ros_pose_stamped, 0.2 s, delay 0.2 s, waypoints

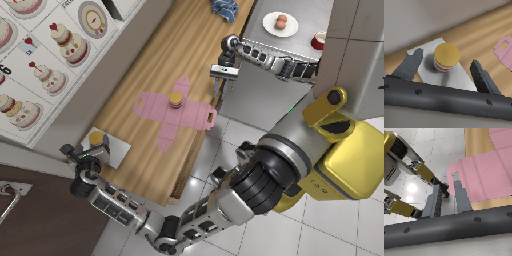R 350 -18 85, -46 68 -57, 83 56 0, 23. L 521 476 97, 78 -27 -57, -33 -94 0, 84. Base. Camera 120 349 752, 28 -26 -93, -68 -73 0
right_pose: {position: {x: 0.3498, y: -0.0184, z: 0.0851}, orientation: {x: -0.415, y: -0.784, z: -0.215, w: 0.409}}
right_gripper: {position: 0.0232}
left_pose: {position: {x: 0.5212, y: 0.4760, z: 0.0971}, orientation: {x: 0.874, y: -0.147, z: 0.457, w: 0.078}}
left_gripper: {position: 0.0840}
base: {forward: 0.0000, left: 0.0000, turn_left: 0.000}

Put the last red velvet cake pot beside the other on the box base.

right_pose: {position: {x: 0.3498, y: -0.0184, z: 0.0852}, orientation: {x: -0.415, y: -0.784, z: -0.215, w: 0.409}}
left_pose: {position: {x: 0.5237, y: 0.4741, z: 0.0900}, orientation: {x: 0.874, y: -0.147, z: 0.457, w: 0.078}}
base: {forward: -0.0001, left: 0.0000, turn_left: 0.000}
